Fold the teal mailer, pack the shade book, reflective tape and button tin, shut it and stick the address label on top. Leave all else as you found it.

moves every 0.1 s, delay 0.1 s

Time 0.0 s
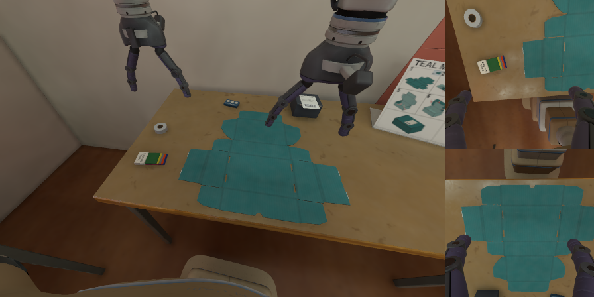C547 R540555315500600500402500521126t500426646i500574647e566484262 L457552348500600500598500479126t500575646i500426647e437488295 E512547

R500499498 L500499498
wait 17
Rt500501500i500499500 Lt500499500i500501500
R501498499t500512500i500488500 L500498498t500488500i500512500
R501497499 Li500512500
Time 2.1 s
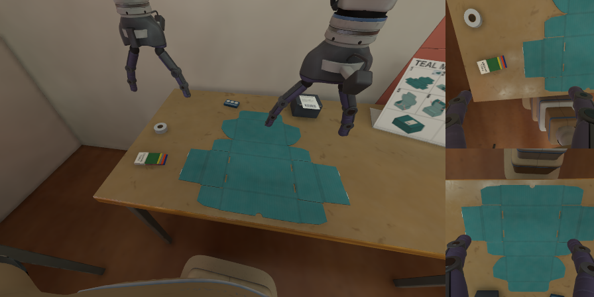C547 R540555315500600500402500521126t500427646i500573647e566484262 L457552348500600500598500479126t500574646i500427647e437488295 E512547

Rt500510499i500490499 L501498498t500489500i500511500
Rt500507499i500490499 Lt500493500i500511500
Rt500506500i500489500 Lt500494500i500511500
Rt500506500i500488500 L500499498t500495500i500511500
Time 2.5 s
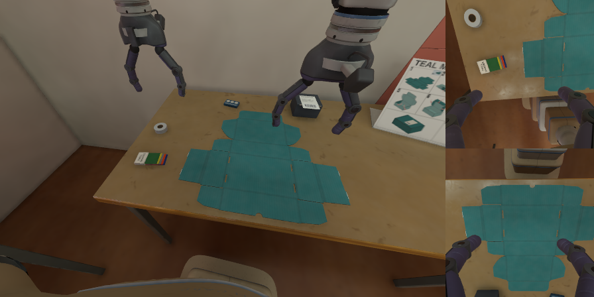C547 R541554315500600500402500521099t500441646i500557646e565484262 L457551348500600500598500479100t500559647i500443647e438488295 E512547

Rt500506500i500488498 Lt500495500i500511500
Rt500507500i500488494 Lt500493499i500511495
R500499497t500508500i500487489 L500499497t500492499i500511491
R501498496t500508500i500487486 L500498496t500492500i500513485
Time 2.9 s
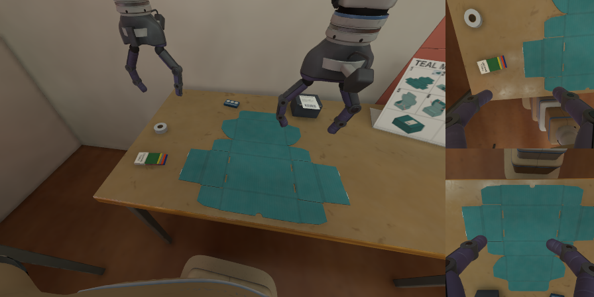C547 R541554315500600500402500521079t500448646i500543644e565484262 L457551348500600500598500479081t500553646i500455646e438488295 E512547

R501498497t500508496i500494492 L500498496t500492497i500510488
Rt500508493i500497495 Lt500492493i500504493
Rt500508490i500498498 Lt500492490i500502497
Rt500511488i500501500 Lt500489488i500501499
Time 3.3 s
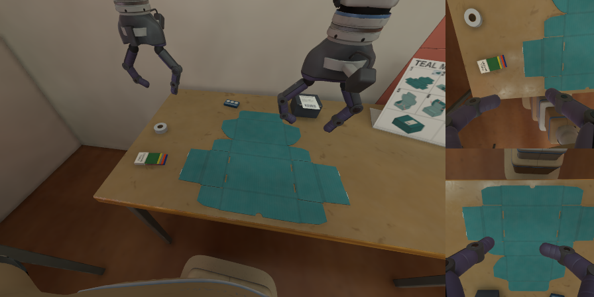C547 R541554315500600500402500521057t500458642i500532632e566484262 L457551348500600500598500479057t500542643i500469631e438488295 E512547

Rt500512496i500492497 Lt500487495i500508497
R500496498t500500499i500499499e499500503 L500496498t500500499i500501500e500495498
R500490498t500499497e499496505 L500490497t500501497e500489497
R500482498t500499496e499490506 L500482497t500501496e502485499
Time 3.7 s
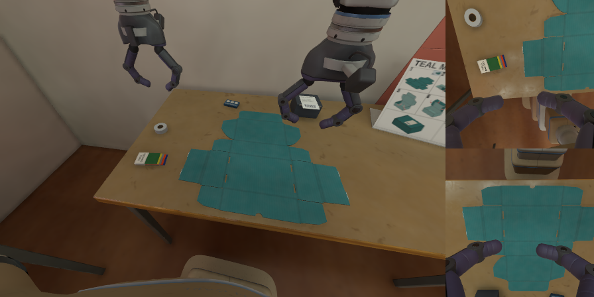C547 R540554315500600500402500521043t500468634i500528630e566484262 L457551348500600500598500479043t500532634i500473630e437488294 E512547

R501476498t500503498i500497499e497485506 L500477498t500497498i500502500e505482501
R501472498t500508500i500486495e494482505 L501472499t500493500i500513495e510482503
R500470498t500499500i500500501e492481503 L501470498t500501501i500501500e512484504
R500474499t500498499i500505502e494481503 L501473498t500501499i500496501e508483503
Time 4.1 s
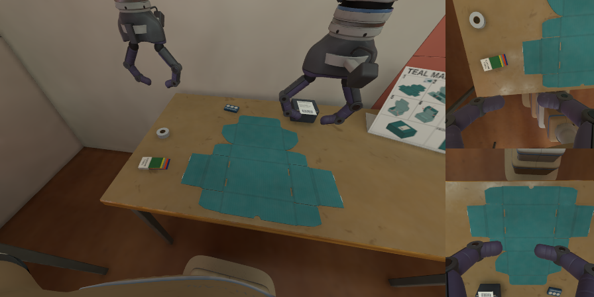C547 R541553315500600500402500521037t500471631i500525629e565486264 L457550348500600500598500479039t500529631i500474629e439487295 E512547

R500476498t500497499e496481503 L500475498e505481502
R501475498e496481503 L500475498e503479501
R500475498e496480502 L500475498e503479500
R500475498e496479501 L500475498i500499500e503479501
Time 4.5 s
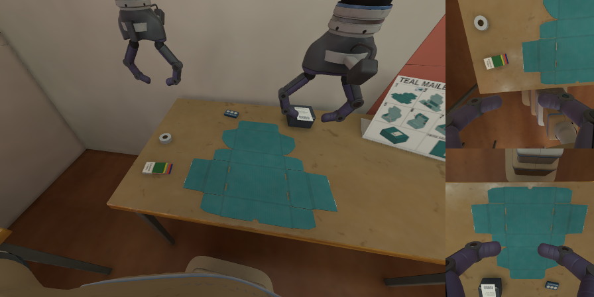C547 R541552316500600500402500521043t500470630i500529631e564488266 L457549349501600501598499479043t500530630i500471630e440490296 E512547

R501477498e497479501 L500476498e503480501
R501477499e498479501 L500477498e503480501
R501478499e499479502 L500478498e503480502
R500480498e501480503 L500481498e501480502
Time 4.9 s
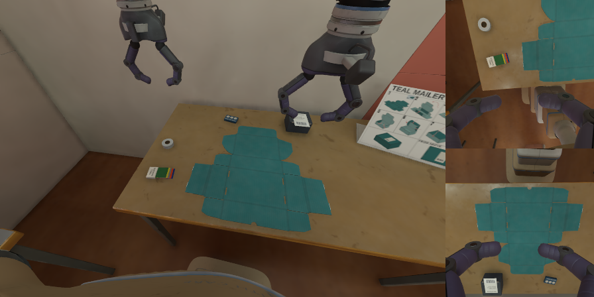C547 R541553317500600500402500521044t500470630i500530631e564489267 L457550350501600500598500479044t500530630i500470630e441490296 E512547

R500486498e502486503 L500486498500500500500e499485502
Re501494502 Le500493502
R501498498
hold
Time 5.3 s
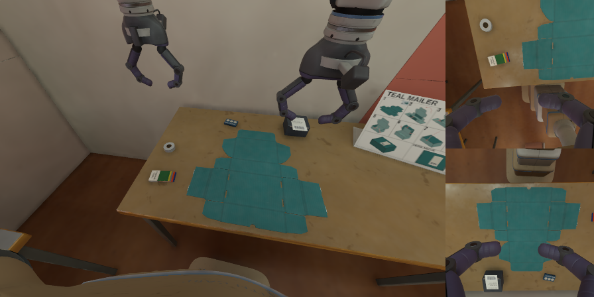C547 R541554318500600500402500521044t500470630i500530631e565488268 L457551350500600500598500479044t500530630i500470630e440490297 E512547

hold
hold
hold
B505495502
B514487505
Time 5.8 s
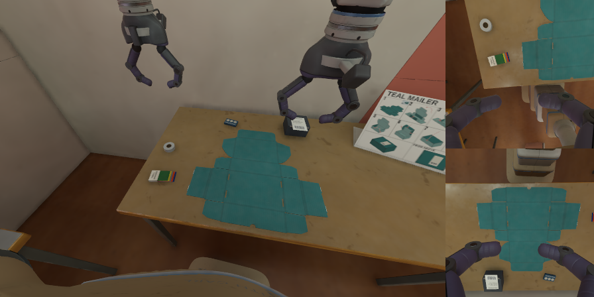C547 R541554318500600500402500521044t500470630i500530631e565488267 L457551350501600500598500479044t500530630i500470630e440489297 E512547

B524477508
B530471510
B533469511
B530472510
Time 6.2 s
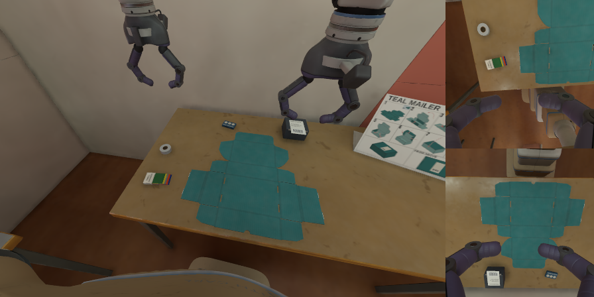C547 R542554318500600500402500521044t500470630i500530631e566488268 L458552351501600500598499479044t500530630i500470630e442490298 E512547

B523478507
B513487504
hold
hold
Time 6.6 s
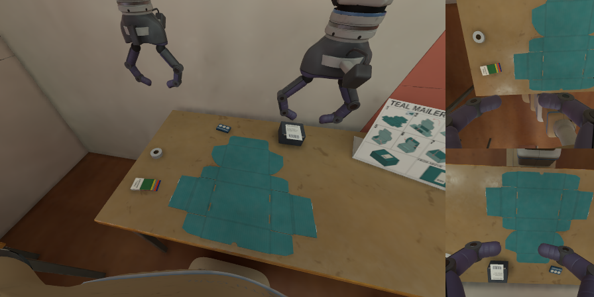C547 R541554317500600500402500521044t500470630i500530631e564487266 L457551350500600500598500479044t500530630i500470630e438489296 E512547

hold
hold
hold
hold
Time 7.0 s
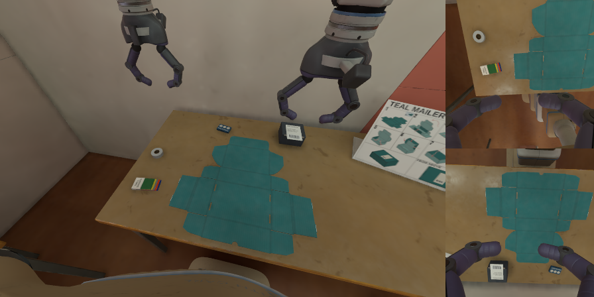C547 R541554318500600500402500521044t500470630i500530631e565488268 L457551350501600500598499479044t500530630i500470630e440489297 E512547

hold
hold
L500499497
hold
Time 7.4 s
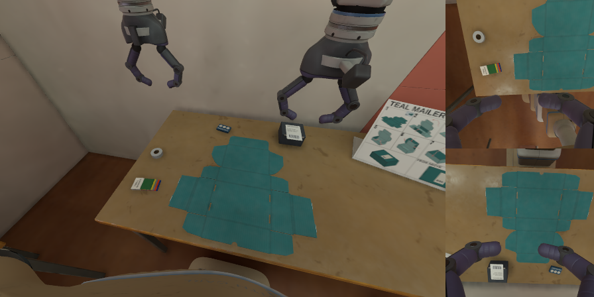C547 R541554318500600500402500521044t500470630i500530631e565488267 L457551350501600500598500479044t500530630i500470630e440489297 E512547

E496502
E481513
E461526
E450533
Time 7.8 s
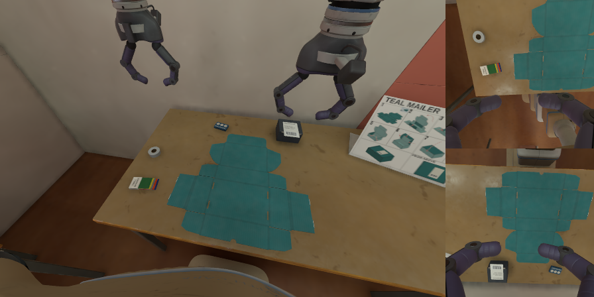C549 R538554319500600500402500517044t500470630i500530631e563487270 L453551349501600500598500482044t500530630i500470630e437489295 E510549

E458528
hold
hold
hold
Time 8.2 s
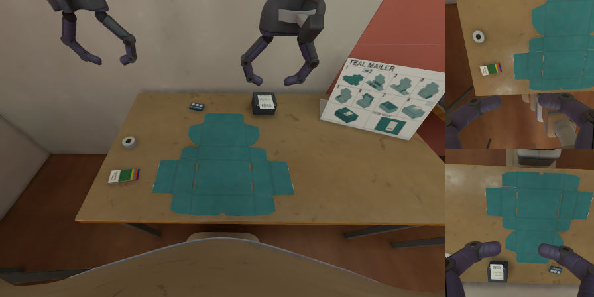C555 R523551326500600500400500501044t500470630i500530631e556485281 L435549342500600500600500499044t500530630i500470630e428487286 E500555

hold
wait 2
R506510501502500500500e511502505 L500516499500486496500
R510523504504500500500e524504508 L500532501500471492500e454513508
R513533506505500500500e531510513 L499541503500463490500e446517505
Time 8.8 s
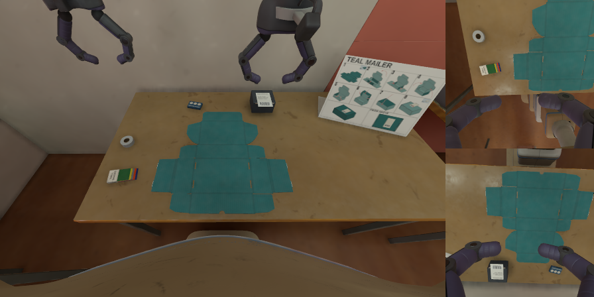C555 R523553327500600501400500501044t500470630i500530631e557485283 L434551342502600500600498506044t500530630i500470630e424488286 E500555

R515538507507500500500e532515516 L500542502501461490500e448523504
R517541508508500501500e530519517 L502542501501461489500e450530505
R518543509508500501500 L502541502501461489500
R519544509507500501500 L502542502501461489500
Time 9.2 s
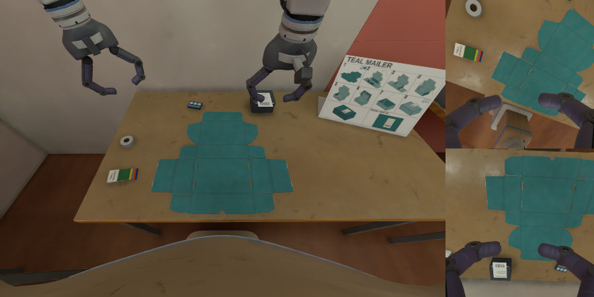C555 R529569331501600509400501501044t500470630i500530631e571491288 L434569343515599505581485556044t500530630i500470630e402497288 E500555

R519545509507500500500 L501542502501460489500
R519545509508500500500 L501542501501460488500
R518544509508500500500 L501542501500461489500
R518544510508500500500e513525511 L502543501500461489500
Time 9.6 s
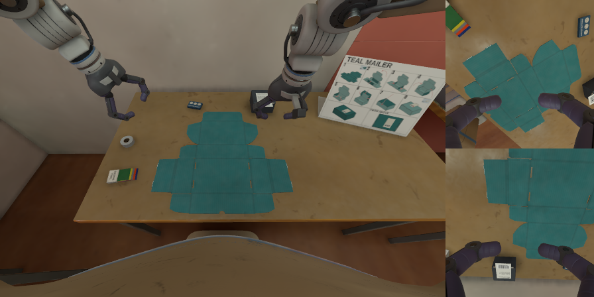C555 R537588335501598519400500501044t500470630i500530631e580500294 L434587345524596517535475590044t500530630i500470630e387512288 E500555

R519544510508500500500e511525510 L502542502500461489500
R519544510508500500500e511528510 L502542502501461489500
R519544509508500501500e514537510 L502542502501461490500
R519545510508500500500e516543509 L503544501500460489500
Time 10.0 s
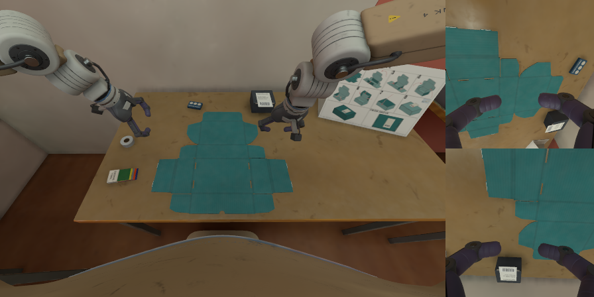C555 R544607340501596529400500501044t500470630i500530631e585511298 L435605347525592530479475594044t500530630i500470630e380526288 E500555

R520545510508500500500 L503543501500460489500
R520545510508500500500 L502542502501461489500
R519545510509500500500e518548501 L502543502501461490500
R518542510508500500500 L503543502500461490500
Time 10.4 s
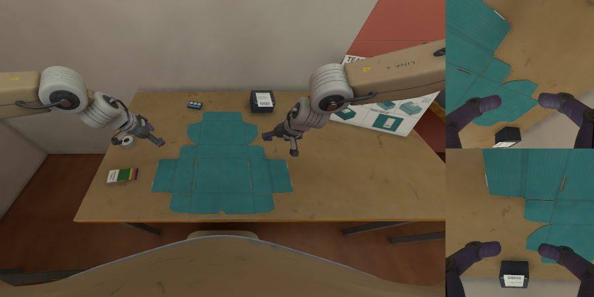C555 R551626345500592539400500501044t500470630i500530631e591527301 L435622349518588543428482567044t500530630i500470630e381539290 E500555

R517540509507500500500 L503543502500461490500
R514533508507500500500e512533494 L503540502501463490500
R511525506506500500500e511529493 L502536502501467491500
R507513503e505516496 L502521501500480495500
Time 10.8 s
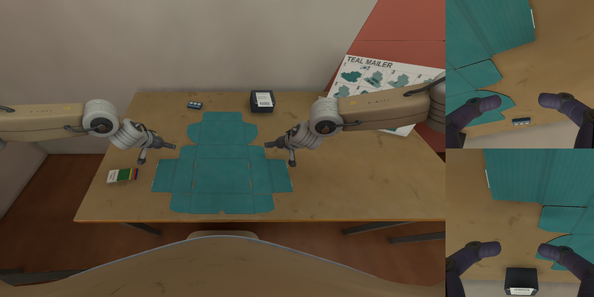C555 R557641348501589547400500501044t500470630i500530631e596544299 L435638350507587549403493525044t500530630i500470630e388552293 E500555

L501507499500493498500
hold
R500498499
L500498499500500501500
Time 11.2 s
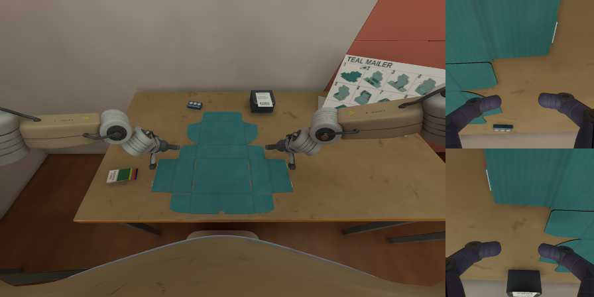C555 R559646350501587550400500501044t500470630i500530631e598548298 L436646351501587550400500501044t500530630i500470630e391557294 E500555

hold
hold
R499498500
hold
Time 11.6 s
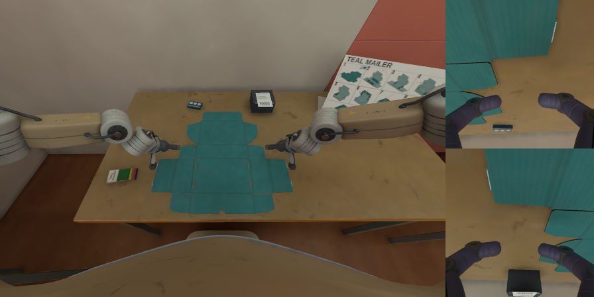C555 R559646350501587550400500501044t500470630i500530631e598548298 L436646351500587550400500501044t500530630i500470630e391557294 E500555

hold
R500499499
hold
R500506499 L500506501
R501518501 L500519503
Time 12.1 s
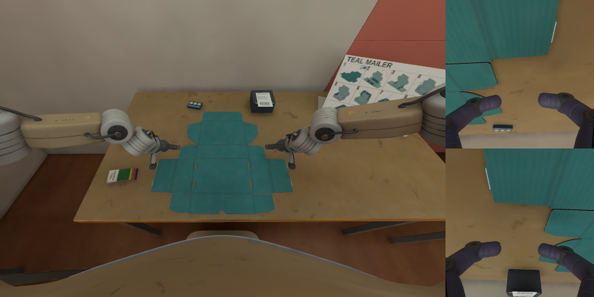C555 R559646350501587550400500501044t500470630i500530631e598548298 L436646351500587550400500501044t500530630i500470630e392557294 E500555

R501527501 L501527502
R500527500e495526496 L501526500
R500519498 L500519498
R501508498 L499508498
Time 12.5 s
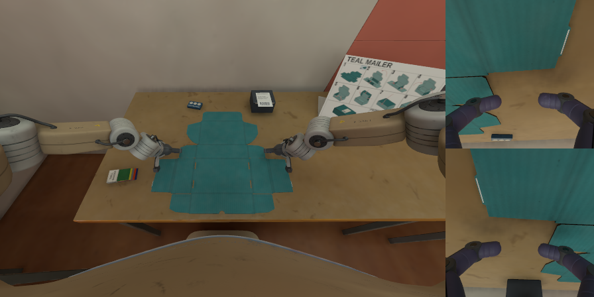C555 R559655351501587550400500501044t500470630i500530631e596555298 L436655352500587550400499501044t500530630i500470630e395563294 E500555

hold
R500499499 L500499499
hold
R500500499 L500500499
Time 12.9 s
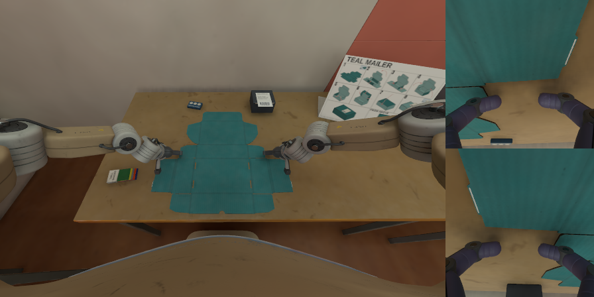C555 R559658351501587550400500501044t500470630i500530631e596558297 L436658352500587550400500501044t500530630i500470630e395564294 E500555

R500502499 L500502498
R500504498 L500504498
R500504499 L500504499
R500504499 L500504499
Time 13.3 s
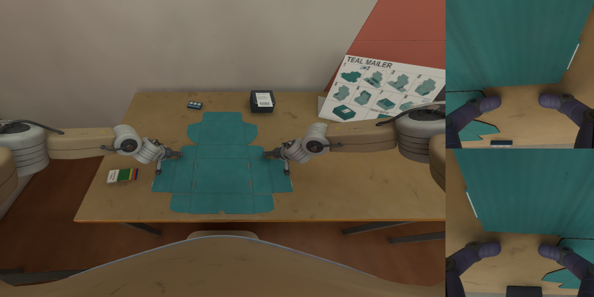C555 R559660351501587550400500501043t500470630i500530631e595558297 L436660352500587550400500501044t500530630i500470630e395565294 E500555

R500498499 L500498499
hold
Li500499501
hold
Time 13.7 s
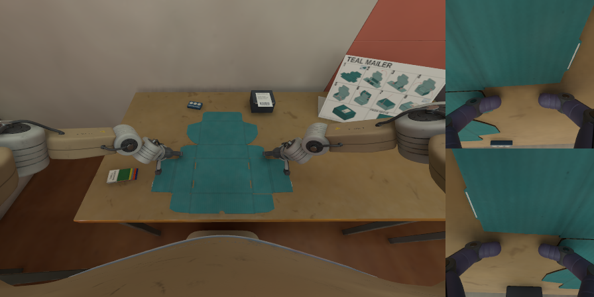C555 R559660351501587550400500501044t500470630i500530630e595559297 L436660352500587550400500501044t500530630i500470630e396565293 E500555

hold
hold
R501499496 L501500496
R501500493 L501500493501500499500i500500501
R501500491 L500500491
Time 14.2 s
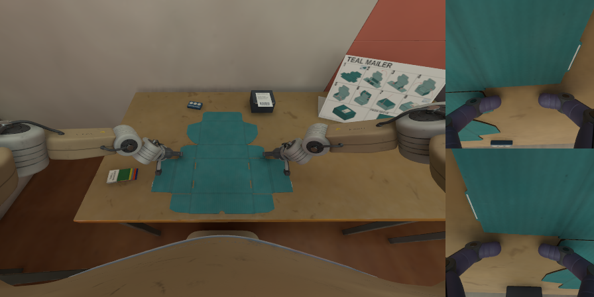C555 R559660350501587550400500501044t500470630i500530631e595559297 L436660351500587550400500501044t500530630i500470630e395565293 E500555

R500500490 L500500491
R500499493 L500500493
hold
Li500499501
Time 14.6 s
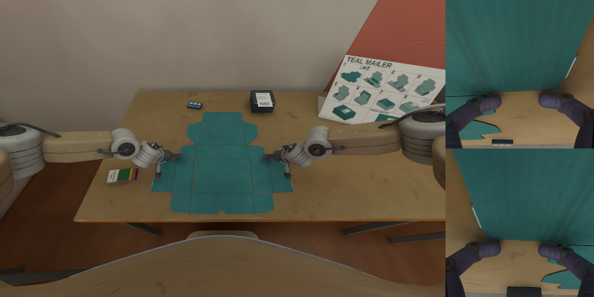C555 R559660348501587550400500501044t500470630i500530630e597559296 L436659349501586551400501501043t500530630i500471631e394566292 E500555

Lt500501500
B499500500
B491500500
B477499501
R500499495 B462499502
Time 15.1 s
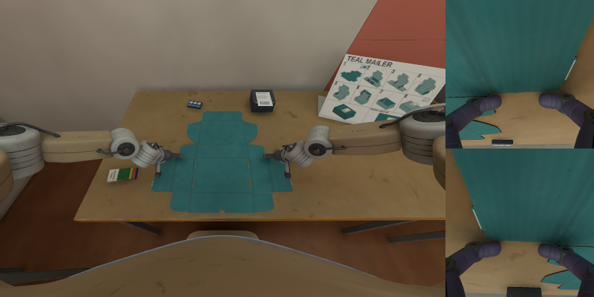C555 R559660347501587550400500501043t500470630i500530630e597559295 L436659349501586551400501501044t500531630i500471631e393565291 E500555

Li500498501 B451499502
Ri500501501 B443499502
B443498502
B447498502
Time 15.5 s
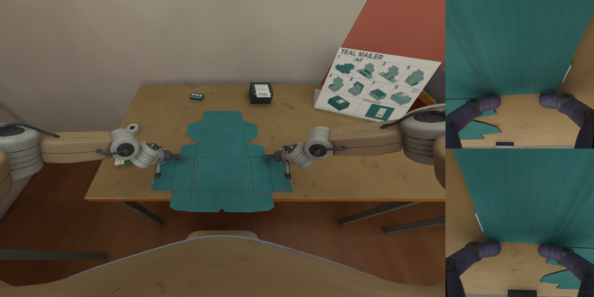C555 R559659347501586550400500501044t500470630i500530630e597559299 L436659349501586551400501501045t500531630i500470631e393565295 E500555

Lt500499500 B458499502
B472500501
B488500501
hold
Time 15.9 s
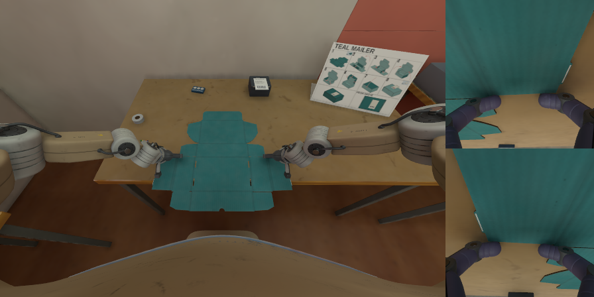C555 R559659349500586550400500501044t500470630i500530631e596559298 L436659350501586551400501501044t500530630i500470631e394566294 E500555

hold
Ri500502501 Lt500501501
hold
Ri500502501
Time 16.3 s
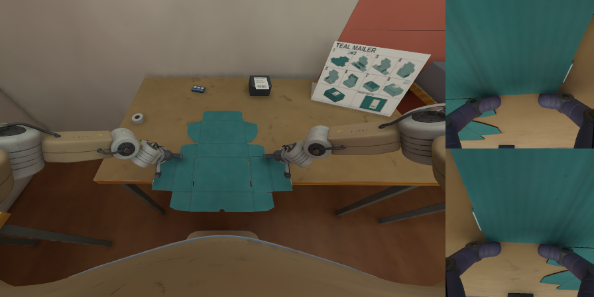C555 R559660348500587550400500501043t500470630i500529630e597559296 L436659349501586551400501501044t500530630i500470630e394566292 E500555

hold
hold
R500490502 L500488501
R499483506501500501500 L503479501499501500500
R493481515503499507500 L514479489496501497500i500501500
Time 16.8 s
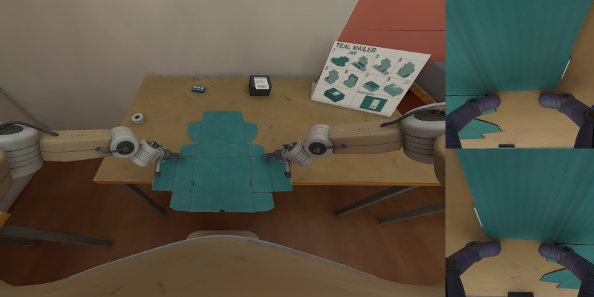C555 R559658348500587550400500501044t500470630i500531631e597558296 L436657349501586550400501501045t500531630i500469631e393565292 E500555

R486484522506498515500i500499500 L525486471491502494500
R481487529509497522500 L533490460489502492500
R477490533510496525500 L536494456488503491500e505500503
R475490536512496527500 L537496453488503490500e505502502
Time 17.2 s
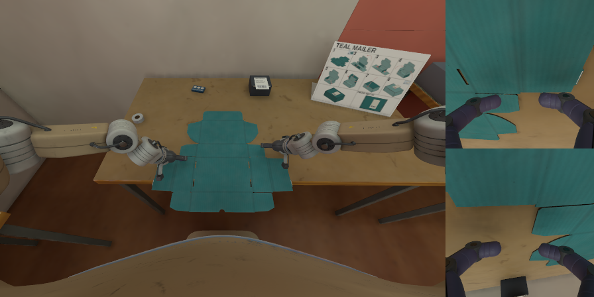C555 R554653357484582556402482499044t500470630i500530631e601557294 L445652340509590542400508503045t500531631i500470631e392563293 E500555

R474491536512496528500 L537497454488503490500e507504502
R476492533512496526500 L537497453487502490500
R479495528510496523500 L538497452487503490500
R487502517507497515500 L537496453488503490500
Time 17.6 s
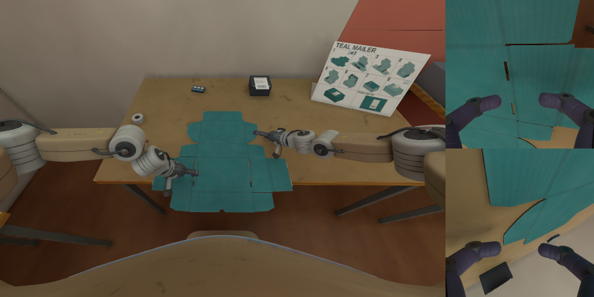C555 R541649373452558565417446487044t500470630i500530631e598568292 L462651318524594523403524504045t500531631i500470631e395564293 E500555

R494508506504499507500 L537497454488503490500
R498506500 L536497455488503491500
L533498458489503491500
L526502467491502493500
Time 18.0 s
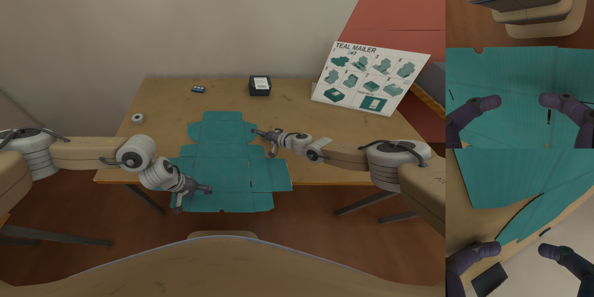C555 R539652377445550567423439483044t500470630i500530631e590577290 L478650299537593507407537503045t500531631i500470631e399569293 E500555

L516509479494501495500e507510497
L507512490
L502512496
L499512498
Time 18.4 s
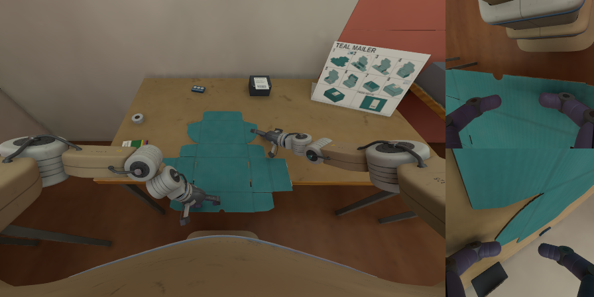C555 R539652377446550567423439483044t500470630i500530631e590577290 L484654292542591500409542501045t500531631i500470631e402574292 E500555

L499512499
L499512500t500500499
R498498499 L500511499
R492498502 L500506499
